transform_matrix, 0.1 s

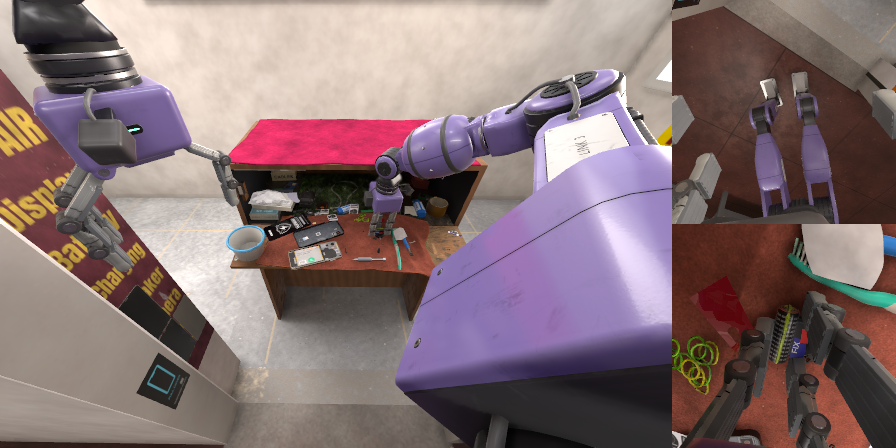R 481 -564 787, 4 -4 -100, -78 62 -5, 18. L 483 -71 1112, 0 0 -100, 0 -100 0, 128. Camera 175 -58 1320, 53 -52 -67, -70 -71 0
right matrix: -0.619 -0.785 0.040 0.481 -0.786 0.618 -0.036 -0.564 0.003 -0.054 -0.999 0.787; gripper: 0.018
left matrix: 1.000 0.001 0.000 0.483 0.001 -1.000 0.000 -0.071 0.000 0.000 -1.000 1.112; gripper: 0.128

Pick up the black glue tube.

right matrix: -0.619 -0.784 0.040 0.482 -0.785 0.618 -0.035 -0.564 0.003 -0.054 -0.999 0.787; gripper: 0.009
